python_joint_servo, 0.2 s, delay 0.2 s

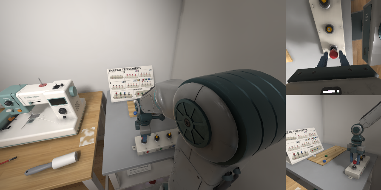R joints 14 -2 19 135 1 46 -79, 363 32 99, 0 0 -100, -99 11 0, 36. Torso joints 444. Base. Camera 9 128 633, 79 -20 -57, -25 -97 0
arm.servo_j([0.242, -0.038, 0.339, 2.364, 0.019, 0.811, -1.379])
arm.gripper.move(0.036)
torso.move(0.444)
base.move(0.000, 0.000, 0.000)

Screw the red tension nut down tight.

arm.servo_j([0.205, -0.035, 0.300, 2.362, 0.018, 0.815, -2.248])
